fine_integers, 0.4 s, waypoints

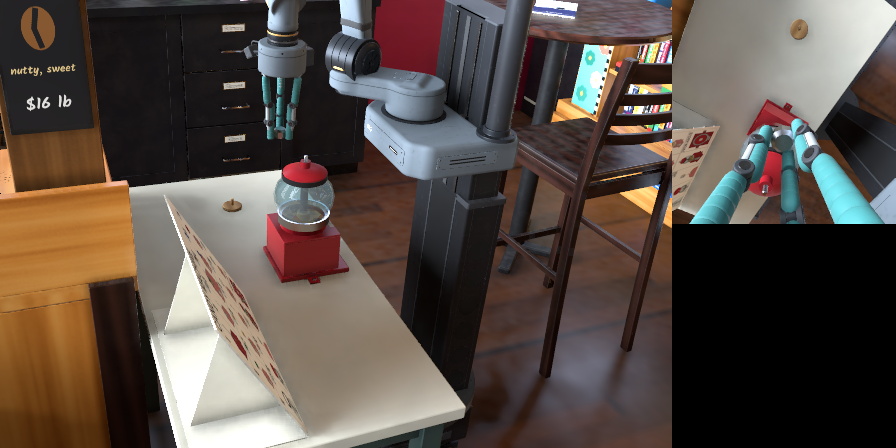R 386 -4 286, 0 -1 -100, -28 -96 1, 30. Camera 845 1410 920, -34 -79 -50, -93 36 6
38597,-432,28584,31020,-4486,92,2996

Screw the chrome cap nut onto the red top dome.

36438,7603,30598,31232,-3029,-25,2032
